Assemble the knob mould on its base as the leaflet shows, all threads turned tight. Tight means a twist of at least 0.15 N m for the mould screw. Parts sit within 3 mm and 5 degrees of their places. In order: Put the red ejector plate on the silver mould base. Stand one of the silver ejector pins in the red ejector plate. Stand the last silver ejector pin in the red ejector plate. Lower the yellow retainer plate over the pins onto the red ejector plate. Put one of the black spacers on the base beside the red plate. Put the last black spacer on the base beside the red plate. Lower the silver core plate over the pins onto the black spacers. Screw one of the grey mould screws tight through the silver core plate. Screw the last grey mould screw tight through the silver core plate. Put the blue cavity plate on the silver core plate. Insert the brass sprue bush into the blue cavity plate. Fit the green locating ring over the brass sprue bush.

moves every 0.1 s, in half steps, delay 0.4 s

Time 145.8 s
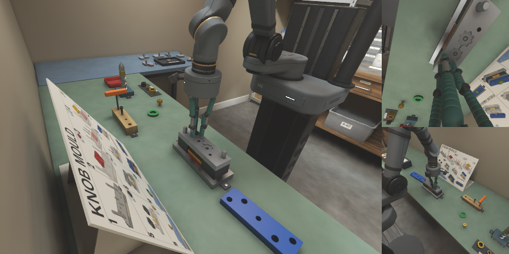C533 R509588380499600500529501404019e536467403

hold
hold
hold
R498500500500546500500
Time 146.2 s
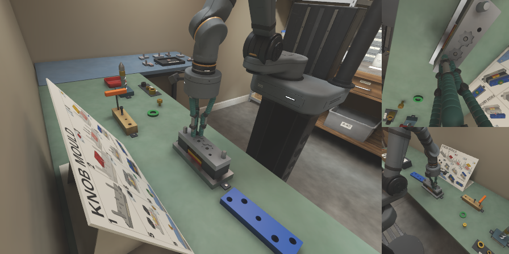C533 R509588380499600500529501404013e536467403

R499498498500590502500
R499498498500608502500
R499498498500608502500
R499498498500608502500
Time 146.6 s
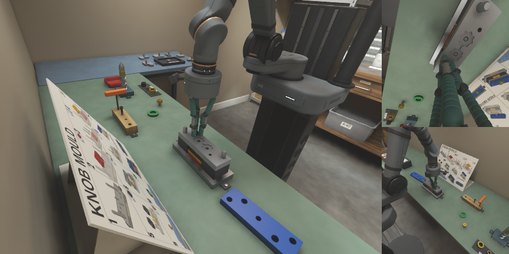C533 R510588380500600501529501404012e536467403

R499498498500608502500
R499498498500610502500
R499498498500610502500
R499498498500608502500
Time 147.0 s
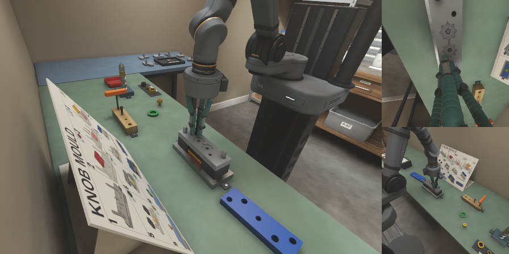C533 R510588380500600501459501409011e537467402

R499498498500608502500
R499498498500610502500
R499498498500610502500
R499498498500608502500
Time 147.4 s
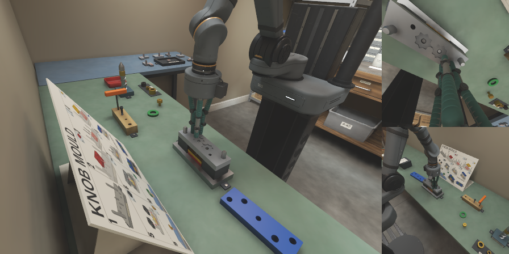C533 R510588380500600501406500467011e538467400

R499498498500608502500
R499498498500610502500
R499498498500610502500
R499498498500608502500
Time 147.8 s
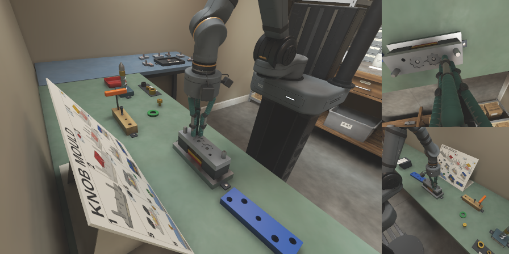C533 R510588380500600501411499545011e539467398

R499498498500608502500
R499498498500608502500
R499498498500608502500
R499498498501610502500
